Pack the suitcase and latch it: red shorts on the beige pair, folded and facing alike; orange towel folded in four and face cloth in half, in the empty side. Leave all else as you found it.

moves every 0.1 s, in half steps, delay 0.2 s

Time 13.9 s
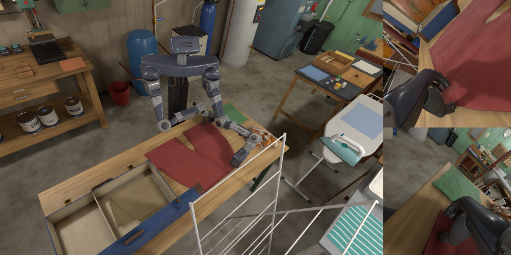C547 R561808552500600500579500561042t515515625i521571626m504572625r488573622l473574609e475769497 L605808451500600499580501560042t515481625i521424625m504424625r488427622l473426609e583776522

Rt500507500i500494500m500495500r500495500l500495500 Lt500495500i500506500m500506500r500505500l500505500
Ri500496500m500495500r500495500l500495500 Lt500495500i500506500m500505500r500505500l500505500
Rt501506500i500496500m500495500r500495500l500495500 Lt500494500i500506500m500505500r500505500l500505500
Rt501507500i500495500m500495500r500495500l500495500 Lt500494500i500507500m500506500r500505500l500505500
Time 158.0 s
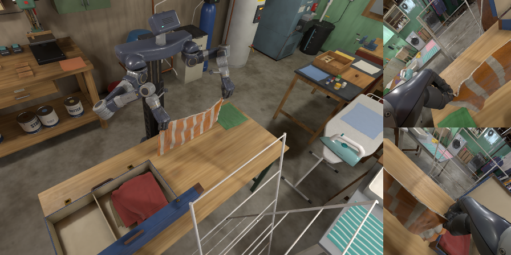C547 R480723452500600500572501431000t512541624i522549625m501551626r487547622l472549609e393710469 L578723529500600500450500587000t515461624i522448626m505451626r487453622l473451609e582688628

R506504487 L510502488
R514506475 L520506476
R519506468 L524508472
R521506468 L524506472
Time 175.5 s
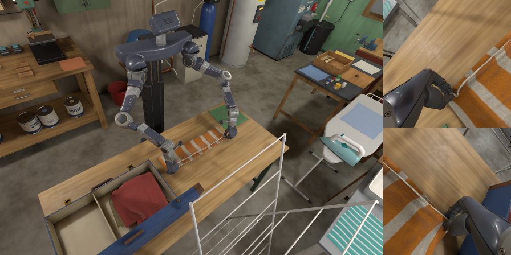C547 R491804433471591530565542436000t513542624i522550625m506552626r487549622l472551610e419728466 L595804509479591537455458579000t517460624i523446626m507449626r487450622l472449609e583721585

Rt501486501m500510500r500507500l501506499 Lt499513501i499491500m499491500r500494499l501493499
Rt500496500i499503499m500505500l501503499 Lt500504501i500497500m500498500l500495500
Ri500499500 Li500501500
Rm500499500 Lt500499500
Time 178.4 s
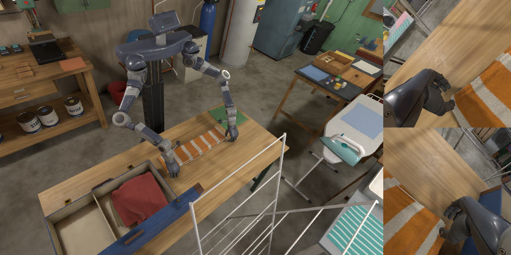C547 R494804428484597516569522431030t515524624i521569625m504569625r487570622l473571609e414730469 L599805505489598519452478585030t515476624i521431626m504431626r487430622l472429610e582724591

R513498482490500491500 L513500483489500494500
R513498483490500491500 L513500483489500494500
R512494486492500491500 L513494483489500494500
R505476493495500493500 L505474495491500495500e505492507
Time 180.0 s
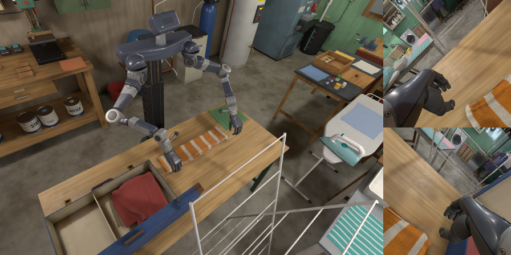C547 R498781423501600500571499430030t515524624i521569625m504569625r487570622l473571609e405727469 L601781502500600500451500587030t515476624i521431626m504431626r487430622l472429610e584718602

hold
R509500519500488500500t500491500i500509500m500509500r500509500l500509500 L495492505500506500500
R519502537500476500500t500485500i500515500m500515500r501512500l500516500 L491484508500510500500
R524502545500472500500i500514500m500514500r500512500l500514500 L489482508500512498500
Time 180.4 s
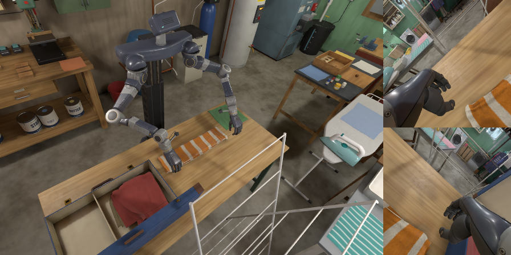C547 R498781423500600500571500430030t515524624i521569625m504569625r487570622l473571609e405727469 L601781501500600500451500587030t515476624i521431626m504431626r487430622l472429610e584718602

R524502543500472500500r500508500e507492493 L489484508500512500500
R522504543500472500500e509490490 L489484508500512500500
R522504543500472500500 L489482508500512500500
R522504543500472500500 L489482508500514500500
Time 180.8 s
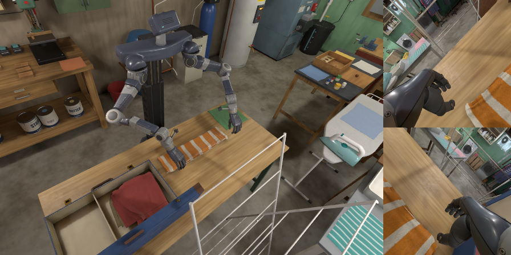C547 R503782431500600500583500445058t515510624i521584626m504584625r487582622l472587609e406726469 L599778503500600500459500591030t515476624i521431626m504431626r487430622l472429610e584716605

R523502541500472500500 L489482508500512500500
R524502543500472500500 L489484508500512500500
R522504543500470500500 L489484508500512500500
R521504541502472498500 L489482508498512500500
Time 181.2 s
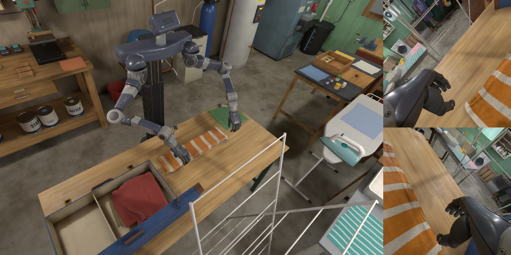C547 R508783440500600500593500464060t515509624i521584626m504584625r487584622l473587609e408725467 L597775504500600500467500595030t515476624i521431626m504431626r487430622l472429610e585713607

R521502541502472498500e519494491 L487482508500512500500
R522502543500472500500 L487482508500512500500
R521504541500472500500 L489482508500512500500e503486506
R522504543500472500500 L489484508500512500500e503486504
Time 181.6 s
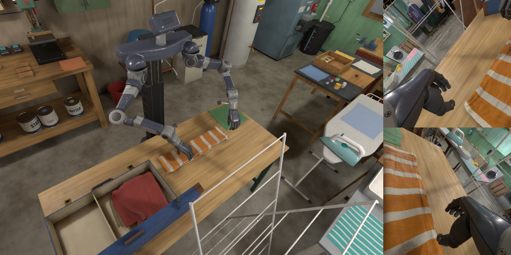C547 R514784449501600500599500485060t515509624i521584626m504584625r487584622l473587609e411725466 L595771506500600500476500597030t515476624i521431626m504431626r487430622l472429610e585711609

R522504543500472500500 L489484508500514500500
R521504541500472500500 L489482508500512500500
R521502541500472500500 L489482508500512500500
R522502543500472500500 L487484508500512500500
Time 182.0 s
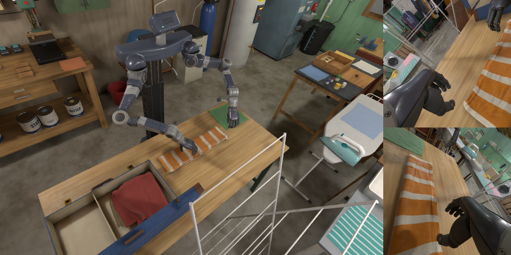C547 R519785458500600500600500507060t515509624i521584626m504584625r487584622l473587609e416724465 L593768507501600500486500599030t515476624i521431626m504431626r487430622l472429610e585709611

R521506541500472500500 L487484508500512502500
R521514537502476500500 L488482510500514502500
R518524535502478500500 L488482514500516500500
R516528534500478498500e533510502 L489482516500518500500
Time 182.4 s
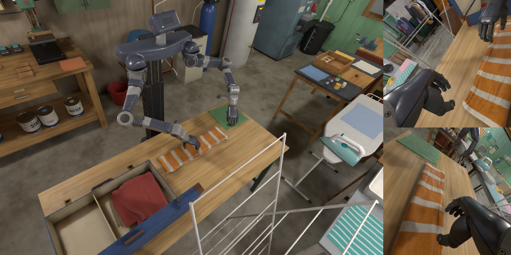C547 R524786467500600500596500528060t515509624i521584626m504584625r487584622l473587609e423726464 L591764509500600500495500600030t515476624i521431626m504431626r487430622l472429610e585708612

R516528534500476498500 L488482514500518500500
R516530534500476500500 L488482514500516500500e501492504
R516530534500478500500 L488482514500516500500e501490506
R518528531500478500500 L486482515500518500500
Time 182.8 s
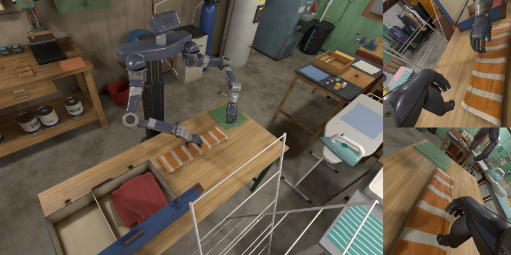C547 R528791473500600500591500543060t515509624i521584626m504584625r487584622l473587609e430728465 L589761511500600500507500600030t515476624i521431626m504431626r487430622l472429610e585707615

R515528530500480500500 L486482513500516500500
R507524519500488500500 L491488508500510500500
R501520506
R498518500
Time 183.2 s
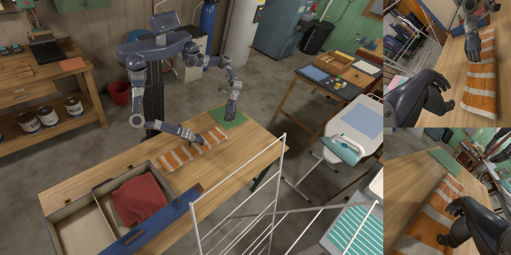C547 R532799481500600500581500559060t515509624i521584626m504584625r487584622l473587609e438731467 L586757515500600500521500598030t515476624i521431626m504431626r487430622l472429610e585706617

R496518501500500498500
R498518500
R498518500
R498518502
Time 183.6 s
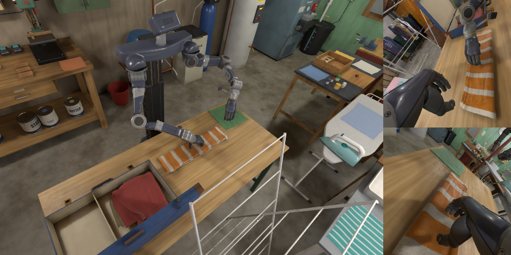C547 R533803482500600500579500561060t515509624i521584626m504584625r487584622l473587609e439733469 L586756515500600500522500598030t515476624i521431626m504431626r487430622l472429610e585706617

R498518502 L498498502
R498512500
Rt500501501m500501501
hold
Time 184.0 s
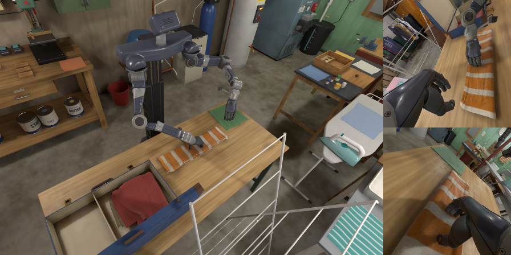C547 R533807482501600500580499561060t515508624i521583625m504584625r487584622l473587609e440735470 L586756515500600500522500598030t515476624i521431626m504431626r487430622l472429610e585706617

Rr500501499
Ri501502500m500502501
Rr500501500
L498500498
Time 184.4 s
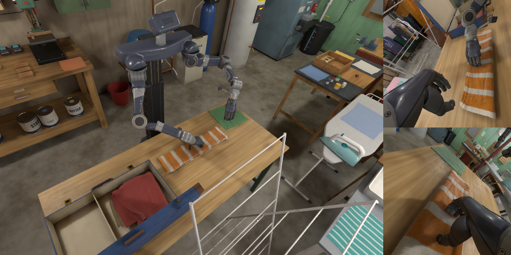C547 R533807482501600500580499561060t515509625i521583625m504583625r487584621l473587609e440735470 L586756515500600500522500598030t515476624i521431626m504431626r487430622l472429610e584706617

Rt500501500 L500500498
Ri500502500
Rm500503501
Ri500503500
hold
R496508501t500505500i500496500m500496500r500495500l500495500
R496506501i500495500m500495500
Rr500495500l500495500
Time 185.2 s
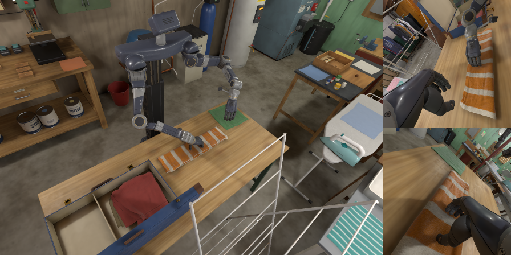C547 R533807482501600500580499561060t515509625i521584625m504584625r487585622l473587609e440735470 L586756515500600500522500598030t515476624i521431626m504431626r487430622l472429610e585706616

R496506501i500495500m500495500r500495500l500496500
Rt500505500i500495500m500495500r500495500l500495500
Ri500495500m500495500r500495500
Rt500505500i500495500m500495500r500495500l500495500
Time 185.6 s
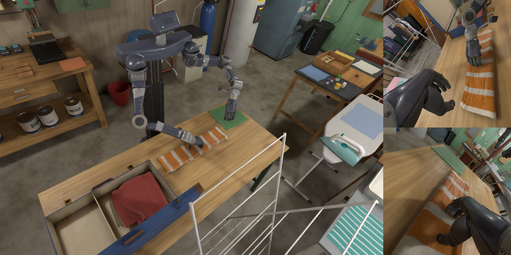C547 R533807482501600500580499561055t515510625i521580625m504580625r487580622l473581609e440735470 L586756515500600500522500598030t515476624i521431626m504431626r487430622l472429610e585706616

Rt500505500i500495500m500495500r500495500l500495500
Rt500505500i500495500m500495500r500494500l500495500
Rt500506500i500495500m500495500r500494500l500495500
Ri500494500m500495500r500494500l500495500
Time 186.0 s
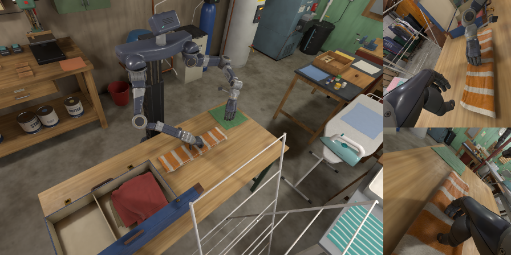C547 R533807482501600500580499561049t515511625i521576625m504575625r487574622l472575609e440735470 L586756515500600500522500598030t515476624i521431626m504431626r487430622l472429610e585706616

R496506499t500506500i500494500m500495500r500494500l500495500
Rt500506500i500494500m500495500r500494500l500495500
Rt500507500i500494500m500495500r500494500l500495500
Rt500507500i500494500m500495500r500494500l500495500
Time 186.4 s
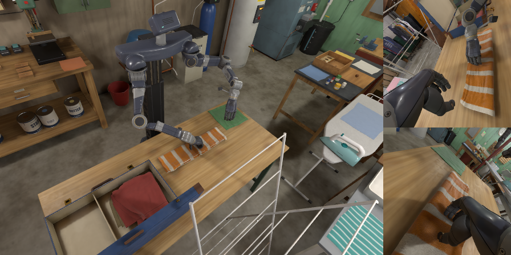C547 R533807482501600500580499561041t515514625i521571626m504570625r487566622l472569609e440735470 L586756515500600500522500598030t515476624i521431626m504431626r487430622l472429610e585706616

Rt501508499i500493499m500495500r500494500l500495500
Rt501508499i500493499m500495500r500494499l500495500
Rt501508499i500493499m500495500r500494499l500495500
Rt500507500i500495500m500496500r500494500l500494500
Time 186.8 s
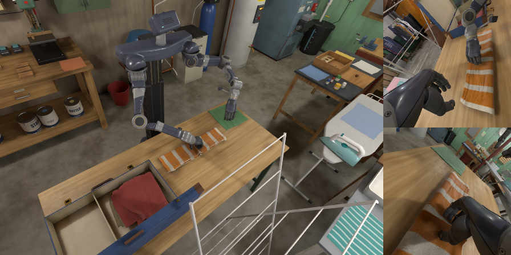C547 R533807482501600500580499561031t514518625i521565626m504564625r487560622l472562609e440735470 L586756515500600500522500598030t515476624i521431626m504431626r487430622l472429610e585706616

Ri500495500m500496500r500495500l500494500
Rt500507500i500495500m500496500r500495500l500494500
Rt500505500i500493500m500496501r500494500l501494500
Rt500503499i500493499m500495500l501495500
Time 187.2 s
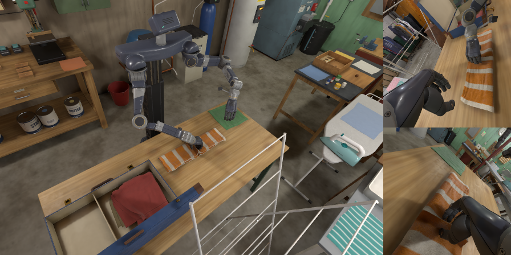C547 R533807482501600500580499561022t515522625i521560626m504559625r487553622l472556609e440735470 L586756515500600500522500598030t515476624i521431626m504431626r487430622l472429610e585706616

Ri500492499m500495500
Ri500495499m500494500
Ri499497499m500494500
Rm500494499
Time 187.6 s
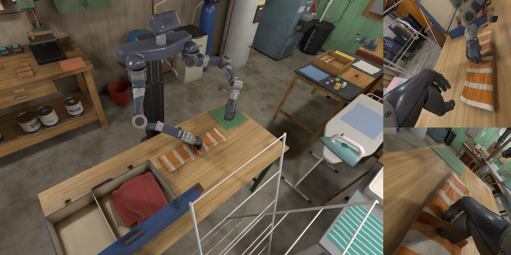C547 R533807482501600500580499561018t515522625i522555626m504555626r487548622l473549610e440735470 L586756515500600500522500598030t515476624i521431626m504431626r487430622l472429610e585706616

Rt501512499i499494498m500497498
Rt503526493i499486495m500495496
Rt505539486i498479491m501491495
Rt506540482i498478489m501489494
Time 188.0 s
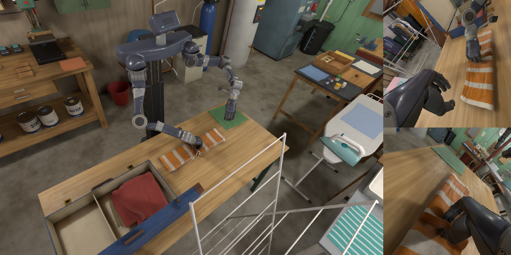C547 R533807482501600500579499561014t514523624i521553626m504550626r487547622l473549609e440735470 L586756515500600500522500598030t515476624i521431626m504431626r487430622l472429610e585706616

Rt506538483i497478489
Rt506538483m499489495
R494502501i497477489m497488495e504494497
R494486501t505539482
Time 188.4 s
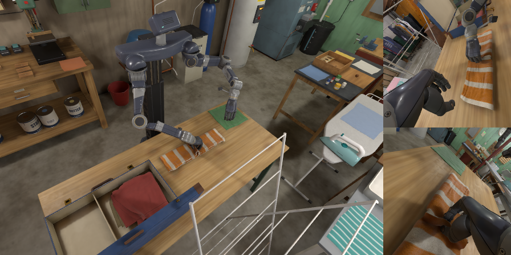C547 R533807482501600500580499561004t514530623i521550625m508549625r487548622l473549609e440735470 L586756515500600500522500598030t515476624i521431626m504431626r487430622l472429610e585706616

R496470501i496477488m497487494
R496458499t506540481
R498452500
R498450500t506541481m499487493
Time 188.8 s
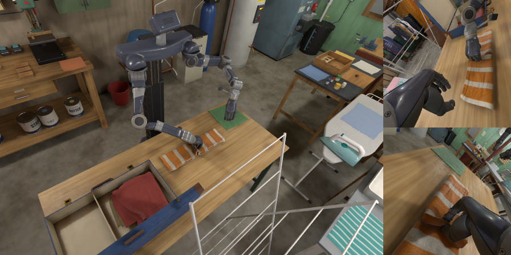C547 R533804482500600500580500561004t514530624i521549625m507548625r487548622l473549609e439733469 L586757515500600500522500598030t515476624i521431626m504431626r487430622l472429610e585706616

R498452500e499474484
R498454500
R496454503t506541481
R496454503
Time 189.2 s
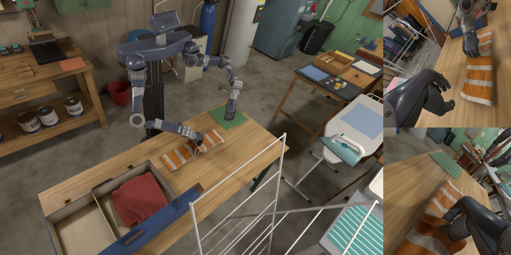C547 R533793482501600500580499561004t514530624i522549625m504549626r487548623l473549609e438729466 L586756515500600500522500598030t515476624i521431626m504431626r487430622l472429610e584706616

R498452500
R498454500
R498458500i496477488e502476487
R498474500
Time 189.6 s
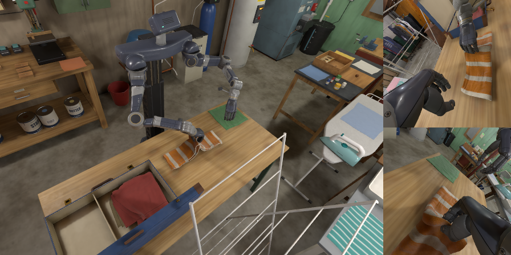C547 R533783482500600500580500561004t514530624i522549625m503549626r487548623l473549609e437724463 L586756515500600500522500598030t515476624i521431626m504431626r487430622l472429610e584706616

R498490500
hold
hold
hold
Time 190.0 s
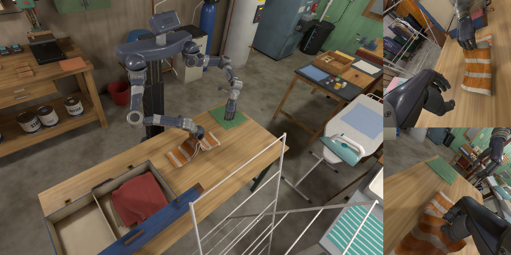C547 R533778482500600500580500561004t514530624i521549625m503549626r487548623l473549609e437721461 L586756515500600500522500598030t515476624i521431626m504431626r487430622l472429610e585706616

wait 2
R498474500
R498450500
R498440500
R496442501
R498442500e504470489
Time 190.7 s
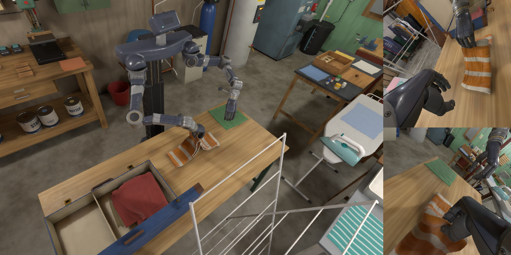C547 R533772482500600500580500561004t514530624i521549625m503549626r487548623l473549609e437719460 L586756515500600500522500598030t515476624i521431626m504431626r487430622l472429610e585706616

R498442500e506466489
R498442502e507468491
R496442501e505470491
R496442501
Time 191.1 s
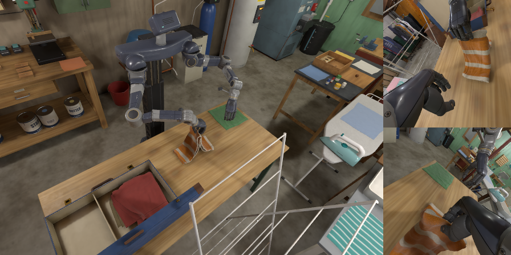C547 R533760482500600500580500561004t514530624i521549625m503549626r487548623l473549609e437713458 L586756515500600500522500598030t515476624i521431626m504431626r487430622l472429610e585706616

R498442500
R498442502
R498442500
R498442500e507464495
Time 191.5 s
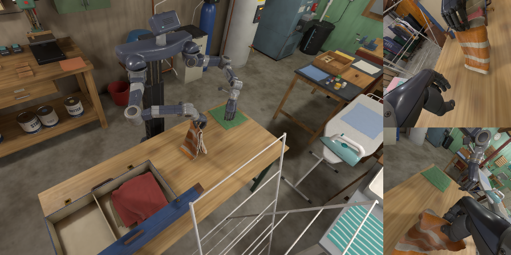C547 R533747482501600500580499561004t514530624i521549625m503549626r487548623l473549609e437706456 L586756515500600500522500598030t515476624i521431626m504431626r487430622l472429610e585706616

R496444499500502500500 L496498499
R490460488500512500500 L487494494
R483476474500522500500 L478488488
R480482467500526500500 L475486482
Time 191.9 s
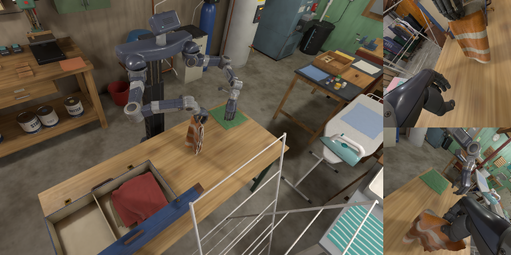C547 R533736482500600500580500561004t514530624i521549625m503549626r487548623l473549609e438699455 L586756515500600500522500598030t515476624i521431626m504431626r487430622l472429610e585706616

R478484465500528500500t507541481 L475486482
R480484467500528500500 L475486484
R482484469500528500500e471482499 L477486484e509484480
R482484469500528500500e469478499 L477486484
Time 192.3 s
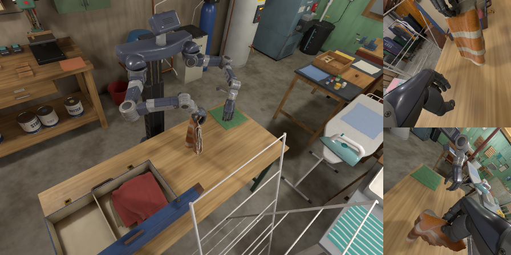C547 R529731475500600500590500544003t513531624i521549625m503549626r487548623l473549609e432697455 L581754511500600500522500598030t515476624i521431626m504431626r487430622l472429610e586705613

R480484469500528500500 L475486484
R480484469498528500500 L475486484
R481484471498526500500 L475486484
R482484469500526500500 L477486484
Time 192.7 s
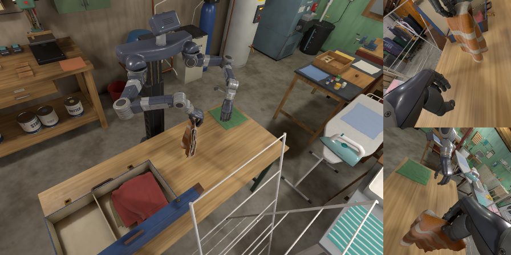C547 R526727468500600500597500524003t512531624i521549625m503549627r487548623l473549609e425693455 L577751507500600500522500598030t515476624i521431626m504431626r487430622l472429610e587702610

R482482469500528500500 L477488484
R482482469500528500500 L475488484
R480484469500528500500 L475486484
R480484469500528500500e480480503 L475486486
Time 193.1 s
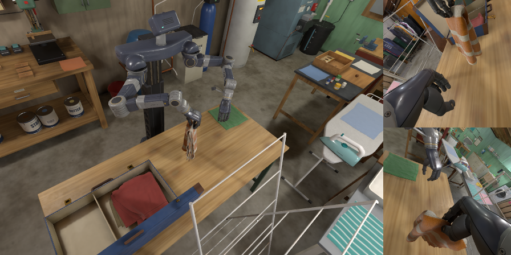C547 R522724461500600500600500504003t512531624i521549625m503549627r487548623l473549609e420690455 L572749503500600500522500598030t515476624i521431626m504431626r487430622l472429610e588700606

R483482470500528500500e487474504 L477488486
R483484470498526500500e487476504 L477488484e504490477
R482484469498528500500 L477486484e503486473
R482480469500528500500 L477484484e502486473
